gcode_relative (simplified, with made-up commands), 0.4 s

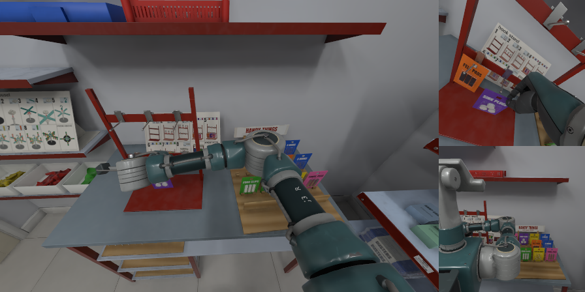R 556 148 193, 27 2 -96, 95 -18 26, 0, tips 15 41 125, 16 53 126, 7 45 64, -10 42 58, -22 42 52. Base. Camera 139 -14 624, 77 -12 -63, -16 -99 0

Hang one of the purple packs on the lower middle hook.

G91 G1 X6.6 Y-0.1 Z1.0 A0.5 B0.0 C-0.5 S0.0
